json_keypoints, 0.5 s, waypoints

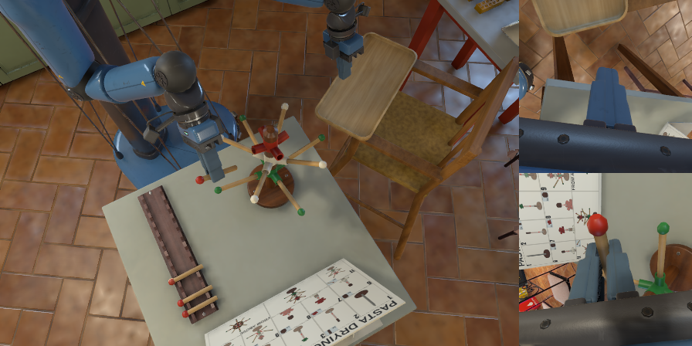R 419 -348 1085, 41 -50 -76, -68 39 -62, 10. L 626 57 978, 25 -16 -95, 77 -56 30, 0. Base. Camera 620 -616 1859, -13 35 -93, 96 29 -3
{"right": {"points": [369.3, -288.4, 1176.6, 429.1, -354.2, 1094.6, 408.5, -342.4, 1075.7]}, "left": {"points": [596.1, 76.7, 1092.2, 633.7, 51.3, 980.6, 618.2, 62.5, 974.7]}, "base": [0.0, 0.0, 0.000]}

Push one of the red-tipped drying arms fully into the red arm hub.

{"right": {"points": [386.4, -242.5, 1185.8, 448.8, -312.8, 1109.9, 429.7, -303.2, 1090.7]}, "left": {"points": [596.2, 76.6, 1092.1, 633.8, 51.2, 980.5, 618.3, 62.4, 974.6]}, "base": [0.0, 0.1, 0.000]}
